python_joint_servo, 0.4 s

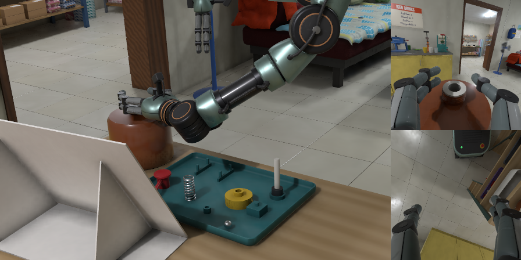R joints 15 -6 98 -7 -113 -91, 487 -203 200, 0 0 -100, 0 100 0, 126, tips 0 -75 146, 12 74 147, -12 74 147. L joints 17 12 43 119 -63 -33, 605 179 171, 66 -75 0, -75 -66 0, 58, tips 0 38 146, 12 -37 147, -12 -37 147. Torso joints 931. Base. Camera 237 1530 645, 16 -91 -38, -99 -14 -7
right.servo_j([0.263, -0.113, 1.706, -0.119, -1.968, -1.587])
right.gripper.move(0.126)
right.move_thumb(0.000, -0.075, 0.146)
right.move_index(0.012, 0.074, 0.147)
right.move_middle(-0.012, 0.074, 0.147)
left.servo_j([0.298, 0.208, 0.756, 2.079, -1.098, -0.573])
left.gripper.move(0.058)
left.move_thumb(0.000, 0.038, 0.146)
left.move_index(0.012, -0.037, 0.147)
left.move_middle(-0.012, -0.037, 0.147)
torso.move(0.931)
base.move(0.000, 0.000, 0.000)

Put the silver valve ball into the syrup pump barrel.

right.servo_j([0.262, -0.114, 1.707, -0.120, -1.968, -1.587])
left.servo_j([0.212, 0.257, 0.941, 2.053, -1.073, -0.467])
left.gripper.move(0.057)
left.move_thumb(0.000, 0.036, 0.146)
left.move_index(0.012, -0.035, 0.147)
left.move_middle(-0.012, -0.035, 0.147)
